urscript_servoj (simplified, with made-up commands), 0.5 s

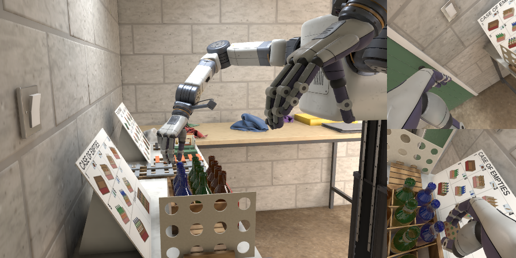R joints 94 52 -119 111 72 -27 16, 512 -145 175, 2 2 -100, 62 79 3, 30, tips 15 24 124, 23 70 125, 7 70 125, -10 40 63, -22 39 58. L joints 109 112 -85 134 -93 77 -157, 349 430 389, 0 0 -100, -100 0 0, 96, tips 15 12 123, 21 -106 124, 4 -106 125, -13 -107 122, -28 -104 102. Torso joints 798. Base. Camera 581 895 467, -12 -97 -19, -99 13 -2
right: servoj([1.6442, 0.9050, -2.0828, 1.9343, 1.2518, -0.4667, 0.2806])
right: rq_move(174)
right: set_thumb([0.015, 0.024, 0.124])
right: set_index([0.023, 0.070, 0.125])
right: set_middle([0.007, 0.070, 0.125])
right: set_ring([-0.010, 0.040, 0.063])
right: set_little([-0.022, 0.039, 0.058])
left: servoj([1.9100, 1.9586, -1.4828, 2.3451, -1.6268, 1.3498, -2.7430])
left: rq_move(0)
left: set_thumb([0.015, 0.012, 0.123])
left: set_index([0.021, -0.106, 0.124])
left: set_middle([0.004, -0.106, 0.125])
left: set_ring([-0.013, -0.107, 0.122])
left: set_little([-0.028, -0.104, 0.102])
set_torso([0.798])
set_base([0.000, 0.000, 0.0000])

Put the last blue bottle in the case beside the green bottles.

right: servoj([1.6349, 0.9771, -2.0896, 1.6563, 1.6211, -0.2740, -0.2835])
right: set_ring([-0.010, 0.040, 0.066])
right: set_little([-0.022, 0.039, 0.059])
left: servoj([1.9278, 1.9552, -1.4902, 2.3424, -1.6251, 1.3615, -2.7434])
set_torso([0.796])
set_base([0.000, 0.000, -0.0001])
